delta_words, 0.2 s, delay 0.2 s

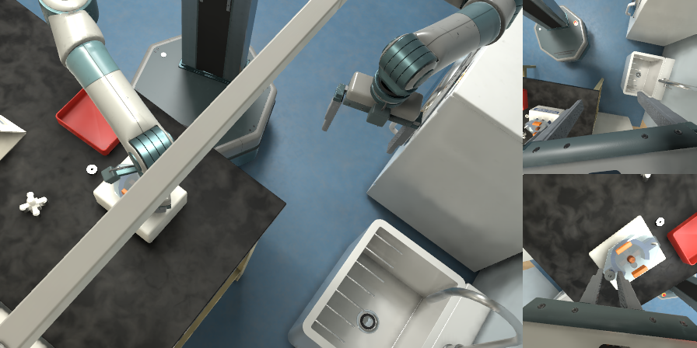R -78 1153 407, 0 100 0, -15 0 99, 33. L 324 947 491, 0 100 0, 95 0 -31, 128. Camera 1282, 12 92 38, 99 -13 0

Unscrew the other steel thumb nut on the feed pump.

R near 1 cw 48 L right 0
